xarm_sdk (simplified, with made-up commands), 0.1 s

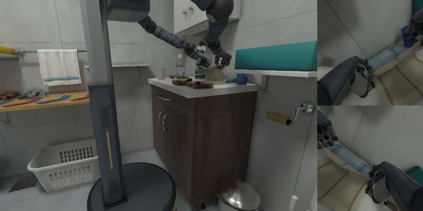R 615 -42 951, 13 9 -99, 99 1 13, 0, tips 19 39 106, 22 53 107, 6 45 63, -10 43 56, -22 42 51. L 636 148 943, 10 -23 -97, -97 19 -15, 0, tips 18 -38 107, 22 -54 107, 6 -45 63, -10 -43 56, -22 -42 51. Base. Camera -162 -812 1000, 38 89 -26, 91 -41 -3
right.set_servo_cartesian([614.6, -42.3, 950.8, 172.2, -4.8, 91.1])
right.set_gripper_position(0)
right.move_thumb(18.5, 38.6, 105.8)
right.move_index(21.9, 53.1, 107.3)
right.move_middle(6.5, 44.7, 62.5)
right.move_ring(-10.0, 42.7, 55.7)
right.move_little(-21.8, 41.9, 50.5)
left.set_servo_cartesian([636.5, 148.2, 942.6, -171.3, -11.7, -102.9])
left.set_gripper_position(0)
left.move_thumb(18.3, -38.4, 106.6)
left.move_index(22.1, -53.6, 107.5)
left.move_middle(6.3, -44.7, 63.0)
left.move_ring(-10.0, -43.0, 56.0)
left.move_little(-21.8, -41.5, 51.1)
base.move(0.0, 0.0, 0.0)

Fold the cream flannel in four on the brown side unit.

right.set_servo_cartesian([601.7, -41.0, 942.7, 170.8, -5.1, 90.7])
right.move_thumb(18.3, 47.0, 101.4)
right.move_index(21.0, 44.8, 102.3)
right.move_middle(6.5, 44.8, 62.5)
right.move_ring(-10.5, 42.3, 56.3)
right.move_little(-21.1, 41.1, 51.2)
left.set_servo_cartesian([626.6, 149.9, 935.5, -169.0, -11.8, -103.4])
left.move_thumb(18.4, -48.4, 100.9)
left.move_index(21.0, -45.6, 102.9)
left.move_middle(6.3, -44.5, 63.2)
left.move_ring(-9.9, -42.6, 55.9)
left.move_little(-21.4, -41.5, 51.1)
